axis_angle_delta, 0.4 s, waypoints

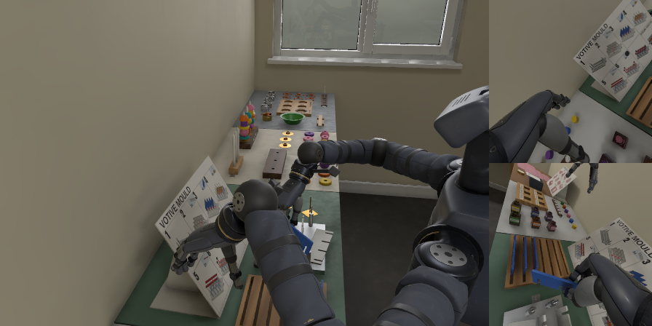R 476 1 147, -8 8 -99, 30 95 5, 0, tips 15 38 124, 17 55 125, 6 44 70, -10 41 62, -21 40 56. L 450 399 277, 0 0 -100, -100 0 0, 96, tips 15 12 123, 21 -106 124, 4 -106 125, -13 -107 122, -28 -104 102. Base. Camera 42 937 813, 48 -78 -41, -85 -52 -1

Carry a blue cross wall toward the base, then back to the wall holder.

right position: -1.5 8.1 -0.8; rotation: 0.02 0.07 -1.00 24.7; thumb: 0.0 0.4 -0.1; index: 0.0 -0.3 -0.1; middle: 0.0 0.0 0.1; ring: 0.0 0.0 0.0; little: 0.0 0.0 0.0
left position: 0.0 0.0 0.0
base: 0.0 0.0 0.0
